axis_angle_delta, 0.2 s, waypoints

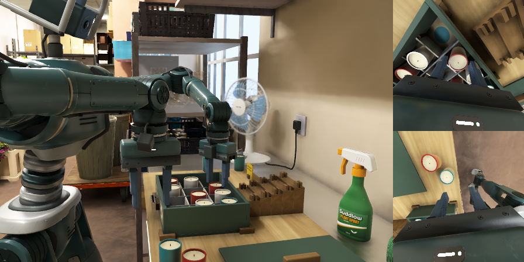R 324 -270 164, 0 0 -100, -95 -30 0, 50. L 468 75 94, 0 0 -100, 73 -68 0, 50. Base. Camera 430 -898 407, -3 99 -16, 100 3 1

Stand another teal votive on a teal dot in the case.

right position: 0.0 0.0 0.0; rotation: 0.42 -0.59 0.70 0.1
left position: -0.2 1.8 2.7; rotation: -0.01 -0.01 1.00 1.5; gripper: 6.0
base: 0.0 0.0 0.0
